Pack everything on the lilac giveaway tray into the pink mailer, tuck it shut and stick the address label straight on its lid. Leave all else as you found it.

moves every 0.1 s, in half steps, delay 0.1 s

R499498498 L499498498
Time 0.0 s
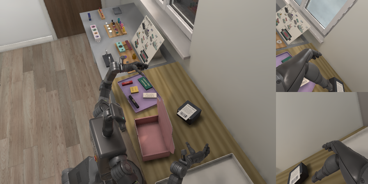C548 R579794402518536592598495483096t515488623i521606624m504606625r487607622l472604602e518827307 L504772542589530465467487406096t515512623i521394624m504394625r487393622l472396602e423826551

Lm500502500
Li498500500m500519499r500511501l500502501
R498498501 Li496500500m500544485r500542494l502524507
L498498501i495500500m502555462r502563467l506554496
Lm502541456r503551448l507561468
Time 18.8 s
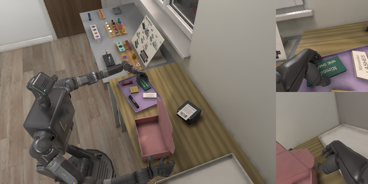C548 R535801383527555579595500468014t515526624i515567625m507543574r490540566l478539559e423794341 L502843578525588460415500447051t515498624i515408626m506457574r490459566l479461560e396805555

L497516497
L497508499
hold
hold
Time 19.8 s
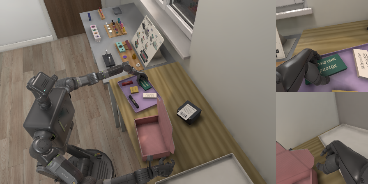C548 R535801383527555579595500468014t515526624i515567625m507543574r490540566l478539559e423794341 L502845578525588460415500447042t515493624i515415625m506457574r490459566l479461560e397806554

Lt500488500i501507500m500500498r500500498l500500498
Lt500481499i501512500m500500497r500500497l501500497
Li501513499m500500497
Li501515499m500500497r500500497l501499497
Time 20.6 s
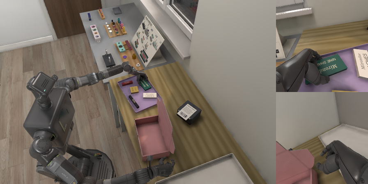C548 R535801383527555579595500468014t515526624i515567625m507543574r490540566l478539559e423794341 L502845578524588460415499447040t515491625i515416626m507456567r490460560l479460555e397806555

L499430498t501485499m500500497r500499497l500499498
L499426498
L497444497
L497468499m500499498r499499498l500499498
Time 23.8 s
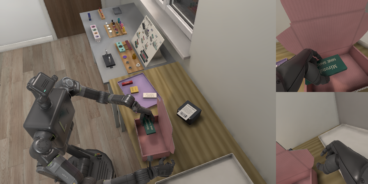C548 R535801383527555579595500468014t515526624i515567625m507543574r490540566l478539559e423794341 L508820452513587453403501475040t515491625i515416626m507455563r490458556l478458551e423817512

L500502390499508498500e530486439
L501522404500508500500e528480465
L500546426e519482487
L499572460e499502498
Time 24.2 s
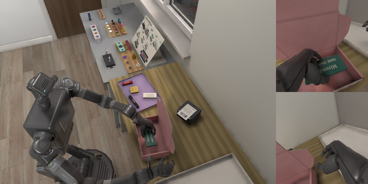C548 R535801382527555579595500468014t515526624i515567625m507543574r490540566l478539559e423794341 L509824432510587452402501480040t515491625i515416626m507455563r490458556l478458551e428814503

L498582488e482518502
L497584503e473526503
L498568505e477520501
L497552503499500498500
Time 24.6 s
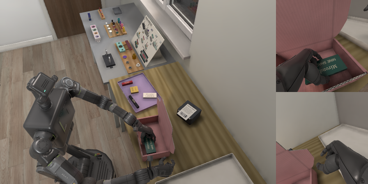C548 R535801383527555579595500468014t515526624i515567625m507543574r490540566l478539559e423794341 L509840430510587452402501480040t515491625i515416626m507455563r490458556l478458551e425818503

L499536503
L498518501
L499504503
hold
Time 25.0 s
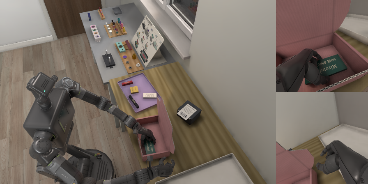C548 R535801382527555579595500468014t515526624i515567625m507543574r490540566l478539559e423794341 L509845430511587452402501480040t515491625i515416626m507455563r490458556l478458551e423819503

L497498503
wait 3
L498500505
hold
hold
L499500503
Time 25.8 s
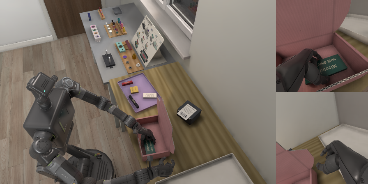C548 R535801382527555579595500468014t515526624i515567625m507543574r490540566l478539559e423794341 L509846430511587452402501480040t516491625i515416626m507455563r490458556l478458551e423820504

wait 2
Lt500491500i500508500r500499500
L499498503t500499500i500501500r500500499
Lt500501500i500499500r500501500
L499492503500500500500t500502500i500499500r500501500
L499470503t500502500i500498500
L499440503t500502500i500498500r500499500
L498408501t499508500i500492500m500501504r500501502l500501501
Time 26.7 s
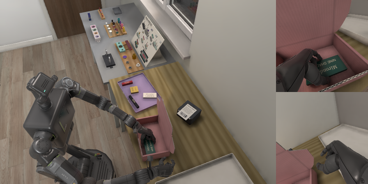C548 R535801383527555579595500468014t515526624i515567625m507543574r490540566l478539559e423794341 L509841430511587452402501480045t517494625i515413626m507455563r490459556l478458551e424818504

R496498501 L498394505500502500500t499510500i500489500m500501507r500501506l500502505
L498402524505508496500m500501507r500501505l500501504e531464521
L498424549511514494500m500500506l500501503e522466547
L496456575514522491500m500500504r500500505l501501504
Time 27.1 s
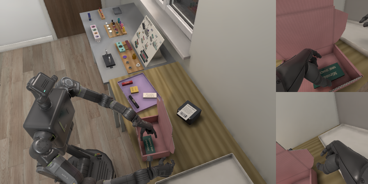C548 R535801382527555579595500468014t515526624i515567625m507543574r490540566l478539559e423794341 L509823435511588454401504485060t516504625i515402626m507457571r490460561l478460555e429812508

L496480594517528488500m500500503l501501504
L495494603519532487500r500500504
L495496603521532487500
L497496602521532487500l500500501
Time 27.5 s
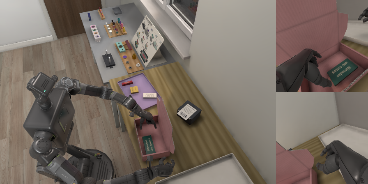C548 R535801383527555579595500468014t515526624i515567625m507543574r490540566l478539559e423794341 L508820454510593464401513506060t516504625i515402626m507457574r490460566l479461559e426808525

L497496602521532487500
L494496601519532487500
L493498602521532487500
L491498603521532487500
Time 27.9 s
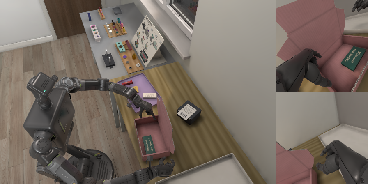C548 R535801383527555579595500468014t515526624i515567625m507543574r490540566l478539559e423794341 L507820475512596475406519530060t516504625i515402626m507457574r490460566l478461560e420802541

L488500601521530487500
L483502599521530487500
L480504598521532487500
L476504597521532487500
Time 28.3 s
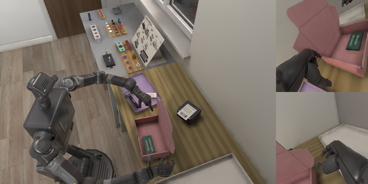C548 R535801383527555579595500468014t515526624i515567625m507543574r490540566l478539559e423794341 L505821495517598486417522551060t516504625i515402626m507457574r490460566l478461560e411795554

L474506598521532487500
L470508597521532487500
L467510594521532487500
L463510595521532487500
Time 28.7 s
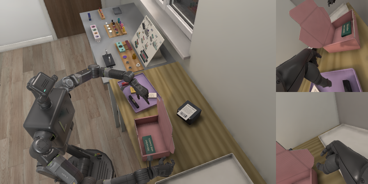C548 R535801383527555579595500468014t515526624i515567625m507543574r490540566l478539559e423794341 L500823515524597495432520571060t516504625i515402626m507457574r490460566l478461560e401789563

L460512592521532487500
L458512593523532486500
L458514593523532488500
L458514593523532488500e460458524
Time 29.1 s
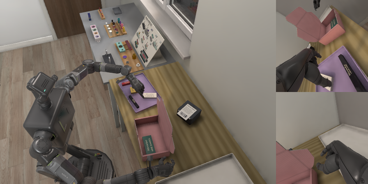C548 R535801383527555579595500468014t515526624i515567625m507543574r490540566l478539559e423794341 L492826534533595503451514586060t516504625i515402626m507457574r490460566l478461560e391782569

L458514593521532487500e463460521
L456514593521532487500
L458516588521532487500
L466524573518526490500
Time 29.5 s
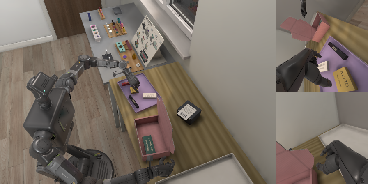C548 R535801383527555579595500468014t515526624i515567625m507543574r490540566l478539559e423794341 L484829553542590508471505596060t516504625i515402626m507457574r490460566l478461560e384775573

L473536551513518494500
L484546527507510496500
L492548509
L497532499
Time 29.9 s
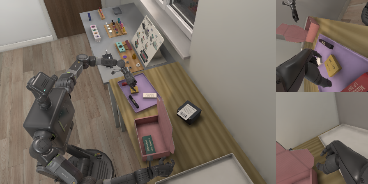C548 R535801383527555579595500468014t515526624i515567625m507543574r490540566l478539559e423794341 L481837560546588509480501598060t516504625i515402626m507457574r490460566l478461560e383777572

hold
hold
hold
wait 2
L499496496
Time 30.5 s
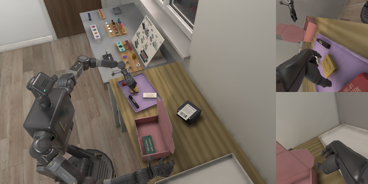C548 R535801383527555579595500468014t515526624i515567625m507543574r490540566l478539559e423794341 L481839560546588509480500598060t516504625i515402626m507457574r490460566l478461560e383778572

hold
hold
hold
L498498494t500498500i500502500
L499502490t500493500i500508500
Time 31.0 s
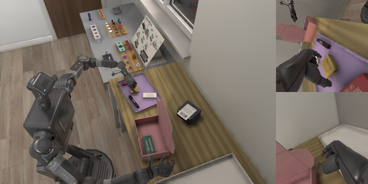C548 R535801383527555579595500468014t515526624i515567625m507543574r490540566l478539559e423794341 L481839559546588509480500598059t516504625i515403626m507457574r490460566l478461560e383778572

L499512490t500489500i500511500
L498520494t499490500i499511500
L497526499t499490500i499509500
L497522499t500498500i500502500
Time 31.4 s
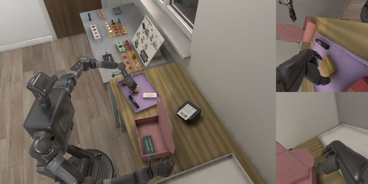C548 R535801383527555579595500468014t515526624i515567625m507543574r490540566l478539559e423794341 L481843558546588509480500598042t515492625i514415626m507457574r490460566l478461560e383781571

L497514499t501494500i501507500m500500498r500500498l500499498
Lt502489499i502513499m500500497r500500497l501500497
Lt501487499i501514499m500500497l501499497
Lt501485499i501515499m500500497r500500497l501499497
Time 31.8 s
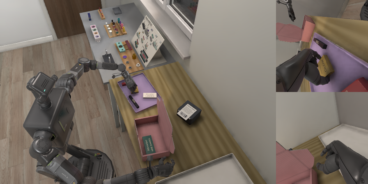C548 R535801383527555579595500468014t515526624i515567625m507543574r490540566l478539559e423794341 L481845558546588509480500598040t515491624i515416625m507457571r490460563l479460557e383782571

Lt501484499i501516499m500500497r500500497
Lm500500497l500500498
Lm500500497r500500497l500500498
hold
Lm500500497r500499497l500499498
L499482498
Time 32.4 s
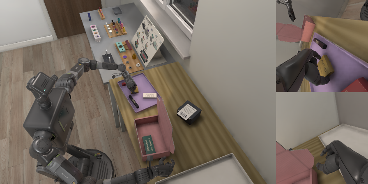C548 R535801383527555579595500468014t515526624i515567625m507543574r490540566l478539559e423794341 L481845558546588509480500598040t515491624i515416625m507457566r490460559l479460553e383782571

L499454498
L499430498m500499498r499499499l500499498
L496428495
L497444497
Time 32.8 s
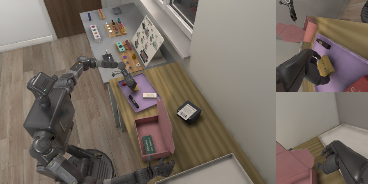C548 R535801383527555579595500468014t515526624i515567625m507543574r490540566l478539559e423794341 L481837559546588509480500598040t515491624i515417626m507456564r490458557l478458551e382776573

L497470499m500499499r500499499
hold
L499496498500502500500
hold
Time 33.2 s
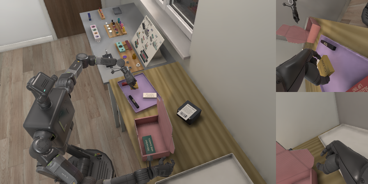C548 R535801383527555579595500468014t515526624i515567625m507543574r490540566l478539559e423794341 L481832559546588509480500598041t515491624i515417626m507455562r490458556l478458551e382774573

hold
L499490473
L500484445
L503476415e503490501
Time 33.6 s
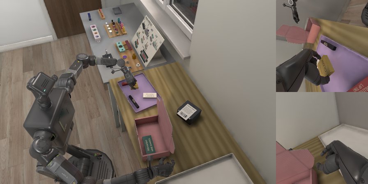C548 R535801383527555579595500468014t515526624i515567625m507543574r490540566l478539559e423794341 L482831556546588509481500598041t515491624i515417626m507455562r490458556l478458551e382774573

L506472399e512498498
L508468387
L509468383
L509468383
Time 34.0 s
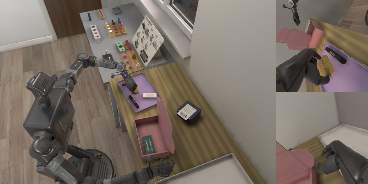C548 R535801383527555579595500468014t515526624i515567625m507543574r490540566l478539559e423794341 L483826535546588509481500598041t515491624i515417626m507455562r490458556l478458551e385776572

L509468385
L514472385
L517476384498500501500
L523478387
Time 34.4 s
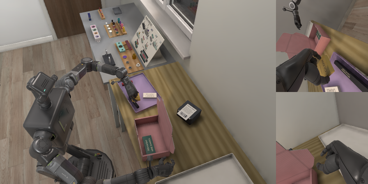C548 R535801383527555579595500468014t515526624i515567625m507543574r490540566l478539559e423794341 L486820513546588509481500598041t515491624i515417626m507455562r490458556l478458551e396785566

L527480387
L535486387
L540490387
L544494388
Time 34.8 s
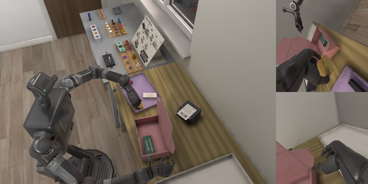C548 R535801383527555579595500468014t515526624i515567625m507543574r490540566l478539559e423794341 L493818490546589509481500598041t515491624i515417626m507455562r490458556l478458551e412794554

L547496391
L551498396
L554500397
L556502396
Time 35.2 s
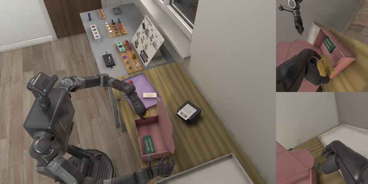C548 R535801383527555579595500468014t515526624i515567625m507543574r490540566l478539559e423794341 L503817469545589509481500598041t515491624i515417626m507455562r490458556l478458551e427798536

L556502398
L556502398
L557504400500502500500
L556504398
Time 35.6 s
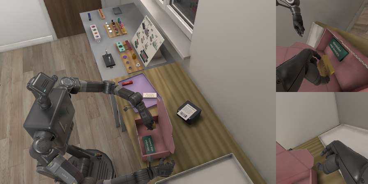C548 R535801383527555579595500468014t515526624i515567625m507543574r490540566l478539559e423794341 L515818448545589509481500598041t515491624i515417626m507455562r490458556l478458551e438796517

L555506401
L548524412
L541546429
L526572457497500499500
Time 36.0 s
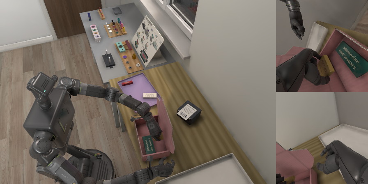C548 R535801382527555579595500468014t515526624i515567625m507543574r490540566l478539559e422794341 L526822429545589509482499598041t515491624i515417626m507455562r490458556l478458551e444792496

L510586486
L499588504
L498576505
L497558503
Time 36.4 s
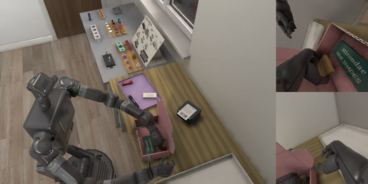C548 R535801382527555579595500468014t515526624i515567625m507543574r490540566l478539559e422794341 L528838425545589508482500598041t515491624i515417626m507455562r490458556l478458551e442797491

L497542503
L497520503
L499504503
hold
